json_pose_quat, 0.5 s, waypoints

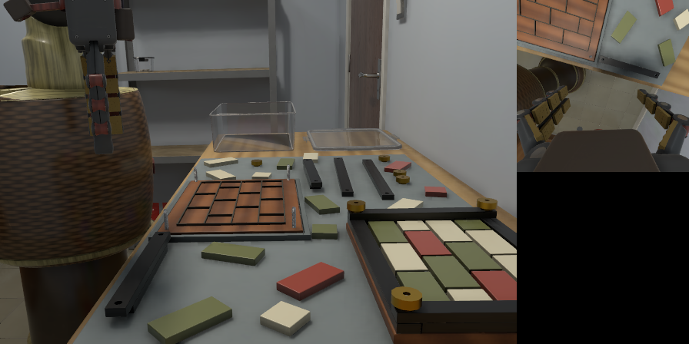R 116 -502 163, 0 0 -100, 0 -100 0, 132. Camera 140 -1132 268, 26 93 -24, 96 -28 -3
{"arm": {"position": [0.116, -0.502, 0.163], "rotation": [0.001, -1.000, 0.000, 0.001], "gripper": 0.132}}

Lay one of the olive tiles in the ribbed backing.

{"arm": {"position": [0.116, -0.502, 0.124]}}
